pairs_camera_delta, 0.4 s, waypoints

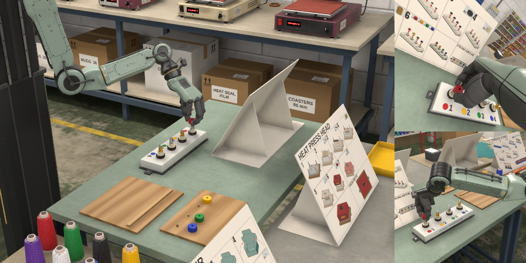R -21 -47 2143, 2 90 44, 72 29 -63, 19, tips 19 37 148, 31 76 150, 8 75 150, -13 51 67. Base. Camera 988, -2 -90 -43

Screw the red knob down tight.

position x=+1 y=+0 z=+1 rotation rx=+0.7 ry=+35.4 rz=+17.5 grip=-15 thumb thumb_x=+2 thumb_y=+10 thumb_z=-3 index index_x=-1 index_y=-5 index_z=-2 middle middle_x=+0 middle_y=-5 middle_z=-2 ring ring_x=+0 ring_y=+0 ring_z=+0 | base forward=+0 left=+0 turn_left=+0.0
